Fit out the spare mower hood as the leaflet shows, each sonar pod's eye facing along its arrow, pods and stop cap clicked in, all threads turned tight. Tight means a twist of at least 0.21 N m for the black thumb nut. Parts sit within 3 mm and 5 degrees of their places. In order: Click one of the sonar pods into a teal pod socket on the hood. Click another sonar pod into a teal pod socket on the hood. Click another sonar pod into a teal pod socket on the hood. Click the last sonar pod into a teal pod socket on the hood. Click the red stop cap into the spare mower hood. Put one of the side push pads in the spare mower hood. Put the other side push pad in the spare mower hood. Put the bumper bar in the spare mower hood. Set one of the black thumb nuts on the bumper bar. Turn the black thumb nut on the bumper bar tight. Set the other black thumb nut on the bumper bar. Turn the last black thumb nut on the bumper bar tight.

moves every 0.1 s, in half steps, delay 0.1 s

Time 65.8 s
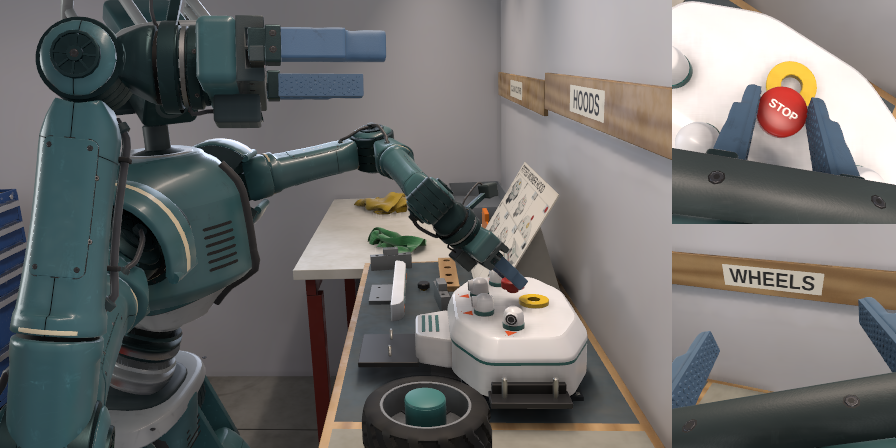C514 R508501382599507510511475404110e440569359 L572594511568571517525500403036e517543574

L500500500
hold
L502500500
L510502501
L520502502
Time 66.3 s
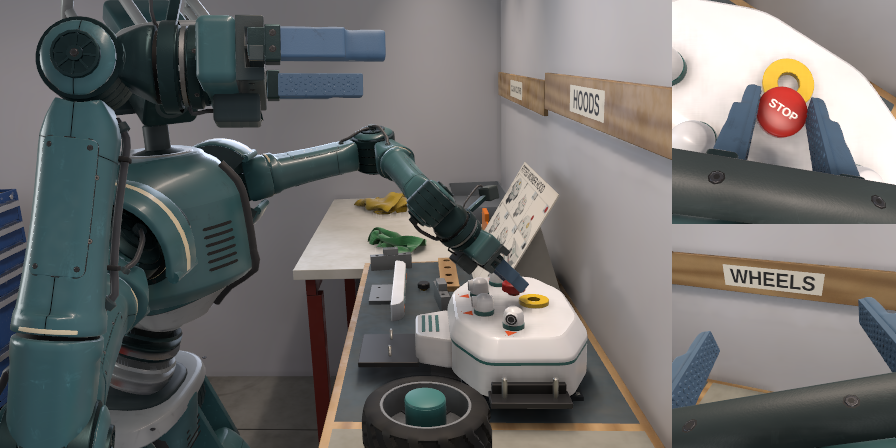C514 R508501382599507510511475404110e440569359 L572595511568571517525499403036e517544573

L528504503
L531506505
L528508503
L522510502
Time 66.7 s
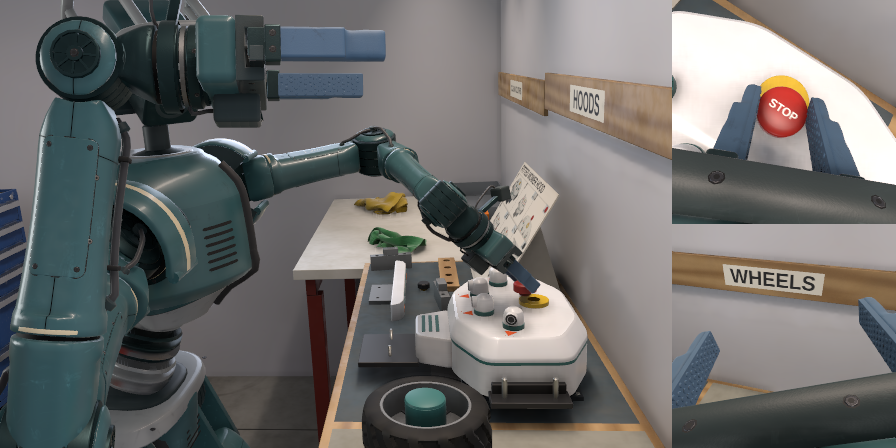C514 R508501382599507510511475404110e441569359 L578596511568571517525500403036e517545573

L514512501
L506512501
L500514500
L500518500e502502496
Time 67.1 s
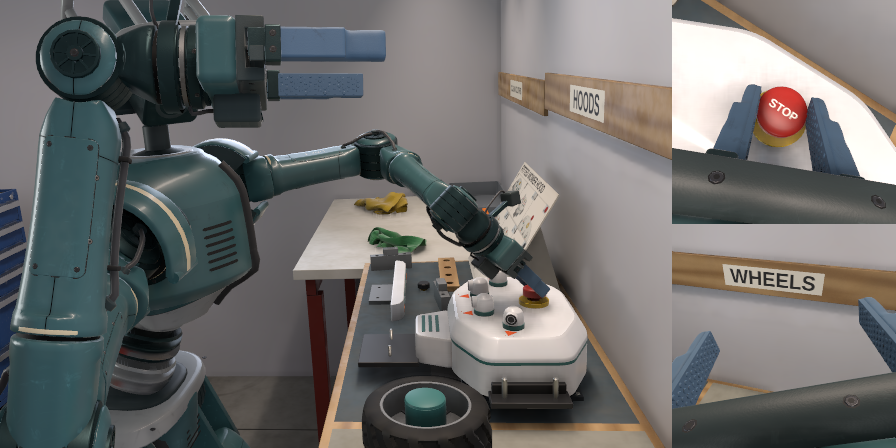C514 R508501382599507510511475404110e441569359 L582598512568571517525500403036e518546572

L500530500500500504500
L500534500501500506500
L500544500
L498552500501502508500
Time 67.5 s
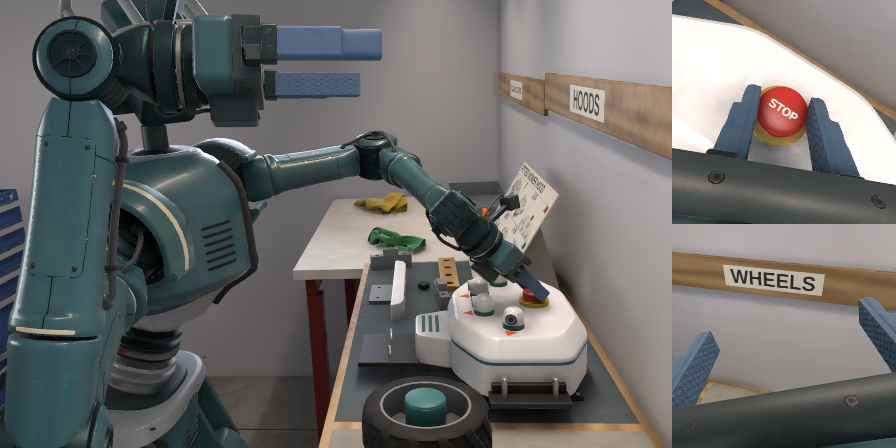C514 R507500382599507510511475404110e441569359 L581600512569570518525500403036e518546571

L500552500499502510500
L500550500
L500536500499500510500
L500520500499500508500
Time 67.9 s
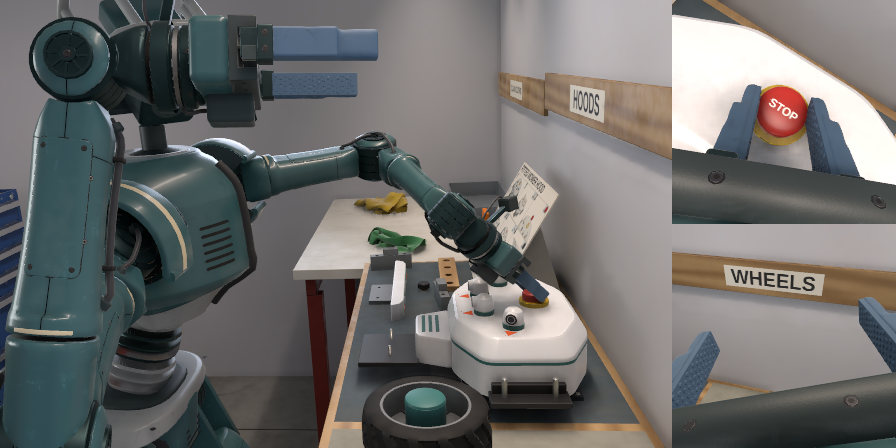C514 R507501382599507510511474404110e441570359 L581600512569570518525500403036e518547571

L502504500498502504500
L502490500498500502500
L502488500
L502486500
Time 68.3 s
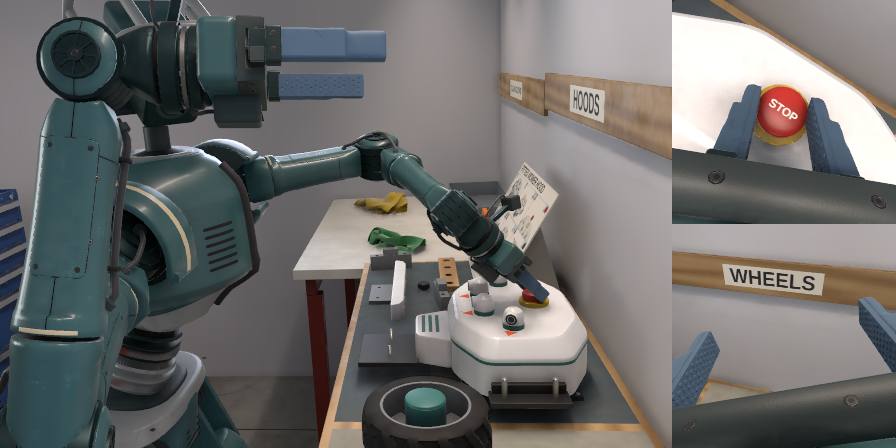C514 R508501382599507510511475404110e440569359 L581600512567572518525500403036e518547571

hold
hold
L502486500500500496518
hold
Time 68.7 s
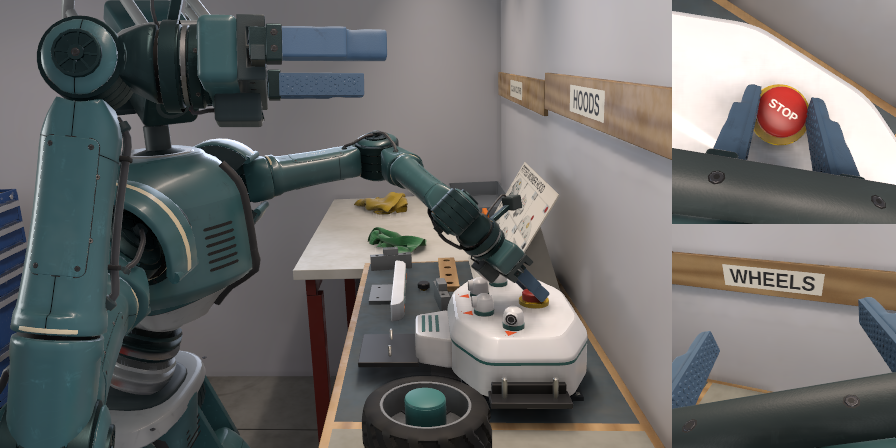C514 R508501382599507510511475404110e440569359 L581600512567572518525500403037e518546571

hold
hold
L498496502
L498480504
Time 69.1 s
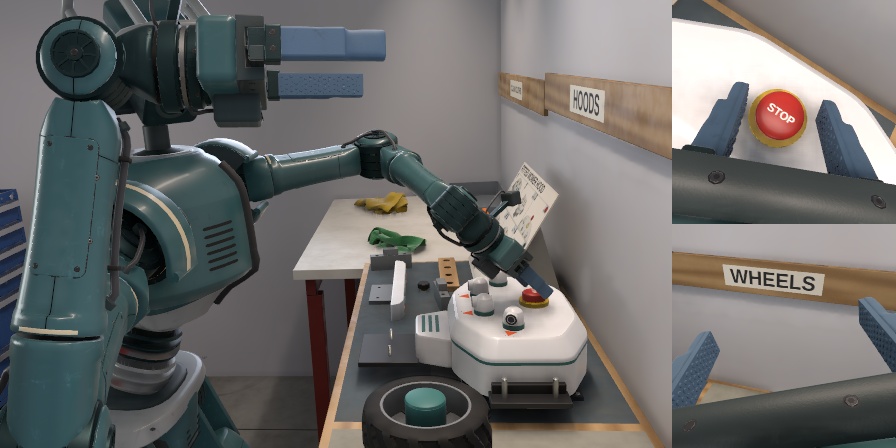C514 R508501382599507510511475404110e441569359 L582598512568571518525500403054e518546571

L491470527498494502500
L479476567493486507500e477480553
L469484594489480509500
L466488602487476509500
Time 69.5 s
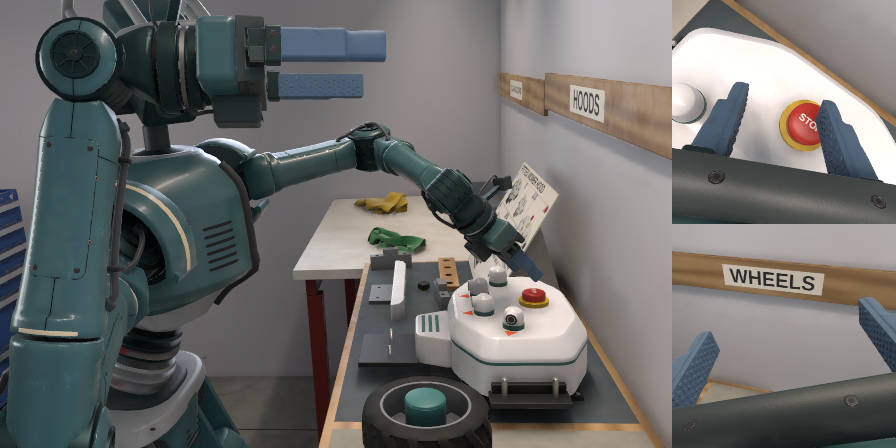C514 R508501382599507510511475404110e441569359 L578592522565574520532497405054e515543578

L466490604487476509500
L468490602489476509500
L468490602489476509500
L466492602489476511500
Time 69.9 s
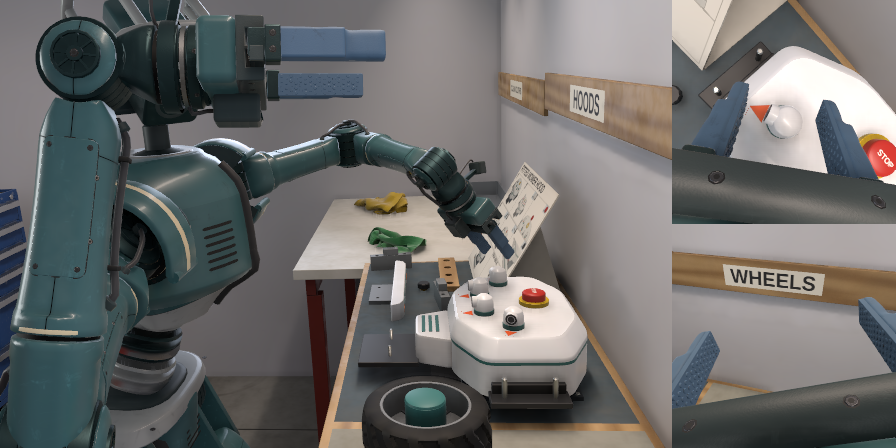C514 R508501382599507510511475404110e441569359 L571590545555580523549491413054e504543596

L466494602489478511500e438504561
L466496602489476509500e435502555
L466498602489476509500
L466498602489478509500
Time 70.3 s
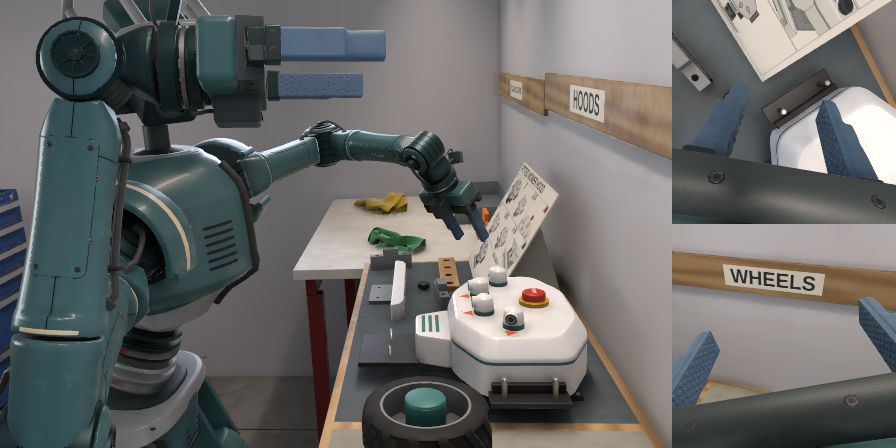C514 R508501382599507510511475404110e441569359 L563589568545586524565487425054e491544609

L468498602489476509500
L468500600489476509500
L468502600489476509500
L466504602489476511500
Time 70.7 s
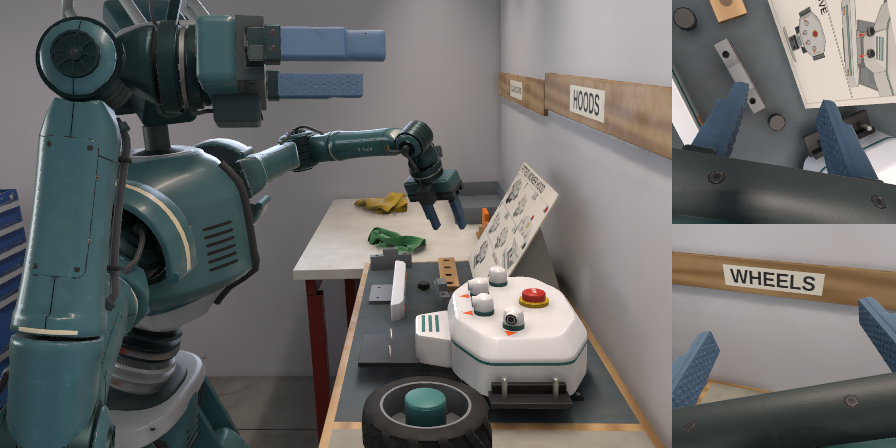C514 R508501382599507510511475404110e441569359 L556589590534591523578486439054e476547618

L466508602487476511500
L466512600487478509500
L468516598489478509500
L468522598489476509500
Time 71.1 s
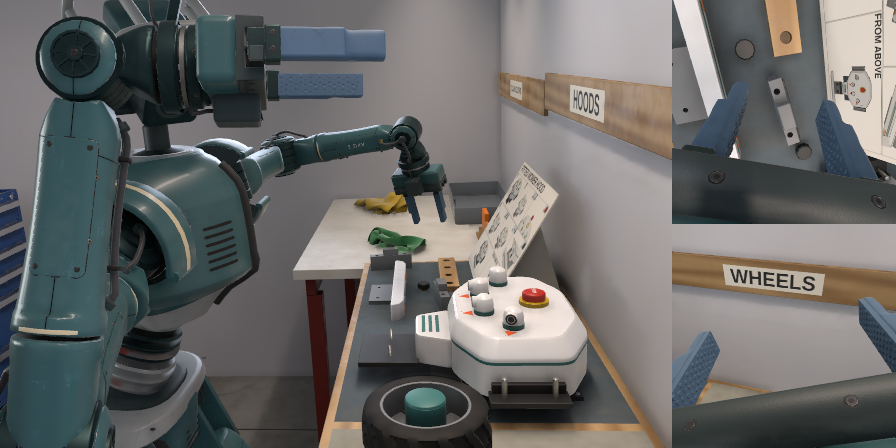C514 R508501382599507510511475404110e441569359 L548591613523596518588487455054e465550623

L468528598489476509500
L468530596489476509500
L469534594489476509500
L469540592489476509500
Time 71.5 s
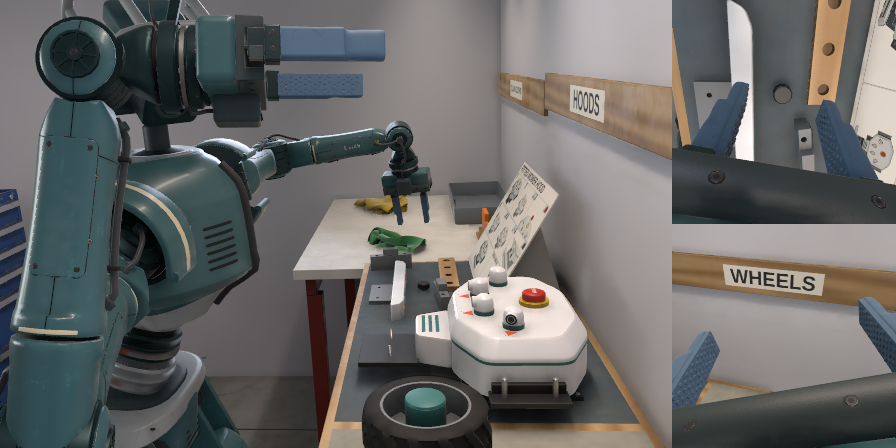C514 R508501382599507510511475404110e441569359 L541598635513598512596491473054e459552624

L469544592489476509500
L471544589489478509500
L472546583491480509500
L475546575493480509500
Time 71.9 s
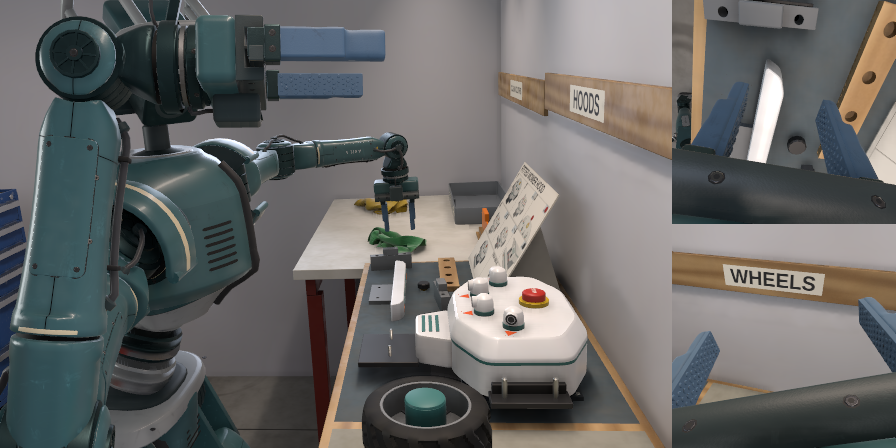C514 R508501382599507510511475404110e441569359 L535607655504600504600496491054e462552623

L480540560495484507500e543500488
L488532537496490502500e533500491
L494520519e520502496
L499508506
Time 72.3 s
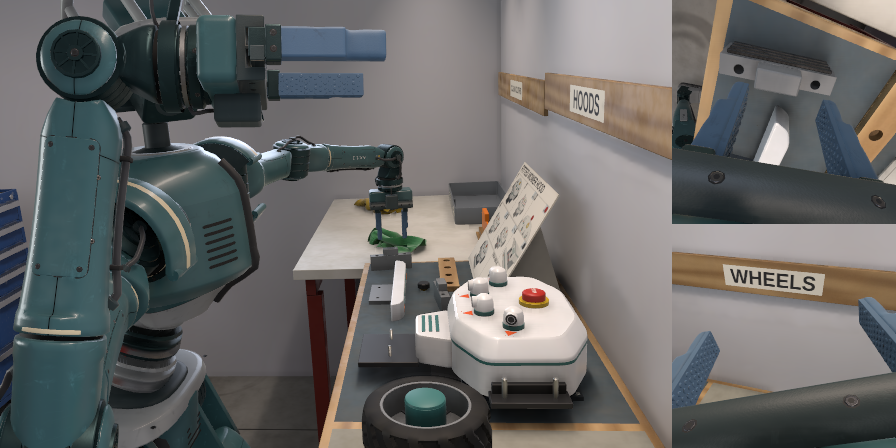C514 R508501382599507510511475404110e441570360 L531616666500600500600500501054e471553621

hold
hold
L498508500500498500500
L494518499
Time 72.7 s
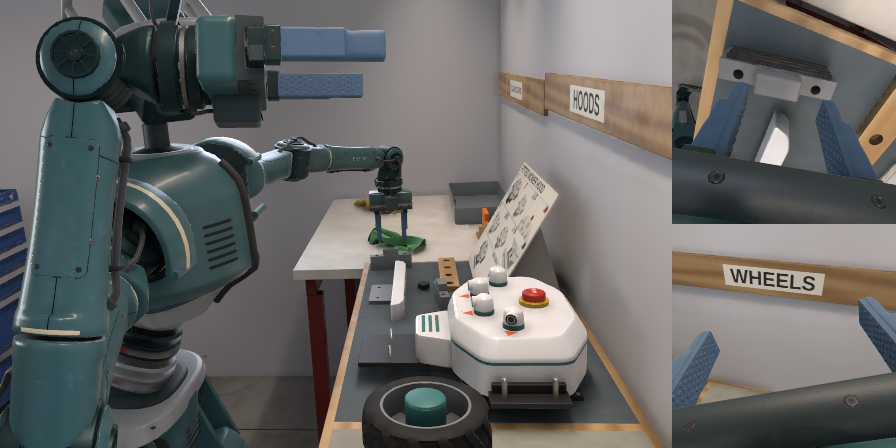C514 R508501382599507510511475404110e441570360 L531616666500600500600500501054e471553621

L492526499
L492530499
L496530498
L498528500
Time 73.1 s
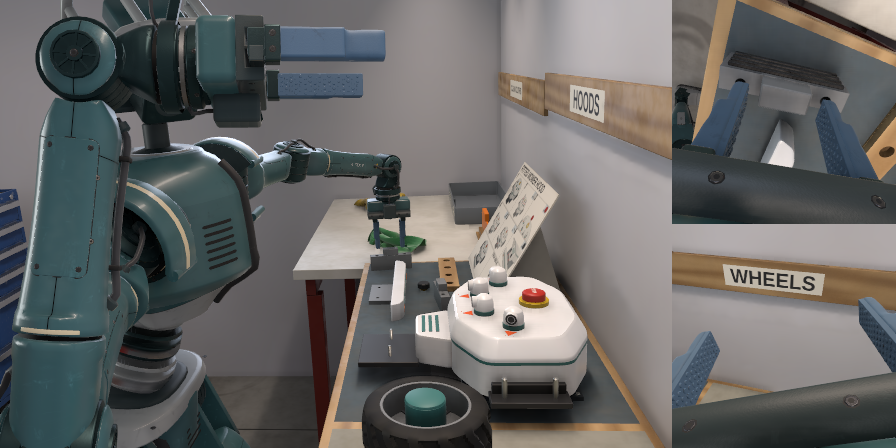C514 R508501382599507510511475404110e441570360 L529622666500600500600500502054e470554621

L500518500
L500508500
L500504500
hold
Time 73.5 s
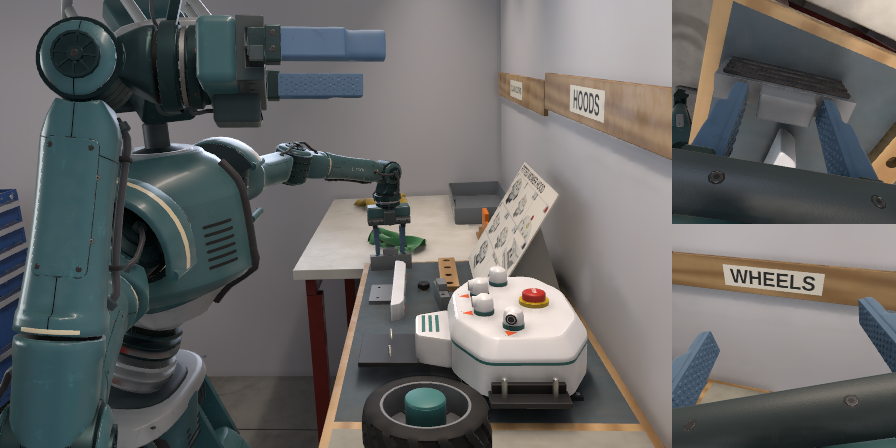C514 R508501382599507510511475404110e441570360 L529626666500600500600500502054e471555621

hold
L500500500500498500460
L500500500500498500460
L500500500500500500460
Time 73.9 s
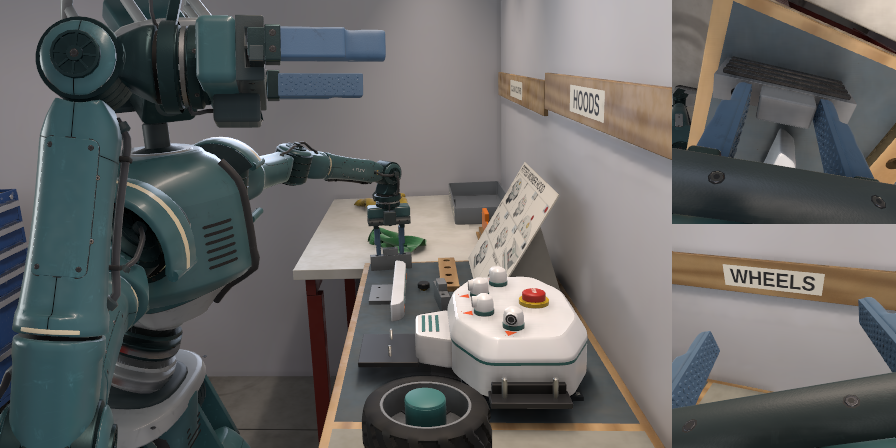C514 R508501382599507510511475404110e441570360 L529626666500600500600500503045e471555621

L500500500500500500460
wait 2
L500498500
L500494500
L500488500
